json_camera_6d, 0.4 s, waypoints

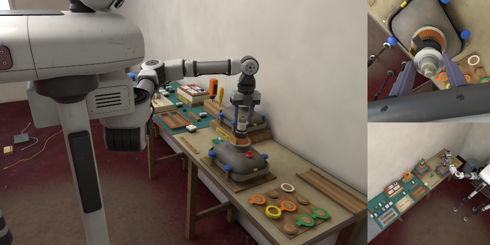R 243 -12 1074, -1 91 41, 100 -2 7, 47. Base. Camera 1470, 2 -90 -43
{"arm": {"position": [0.243, -0.012, 1.074], "rotation": [-0.074, -0.413, 0.908, 0.997, -0.018, 0.073], "gripper": 0.047}, "base": [0.000, 0.000, 0.000]}

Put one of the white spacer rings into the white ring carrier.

{"arm": {"position": [0.243, 0.004, 1.081], "rotation": [-0.203, -0.408, 0.890, 0.979, -0.073, 0.190], "gripper": 0.037}, "base": [0.000, 0.000, 0.000]}
